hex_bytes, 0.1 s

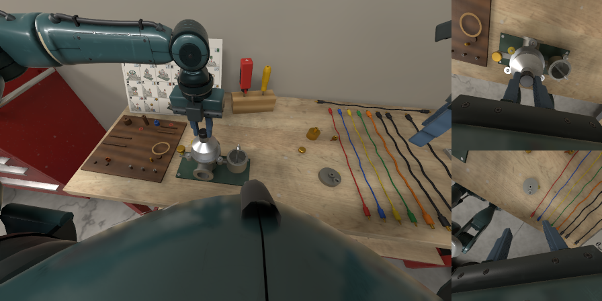R 364 219 212, 0 100 -1, 79 0 61, 58. L -61 327 312, -1 100 1, 99 1 -13, 25. Base. Head 8 53. Camera 1317, 0 80 60, 100 0 0

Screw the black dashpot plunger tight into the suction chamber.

800800800800800800795802805800800800A9DD8F800800800800800
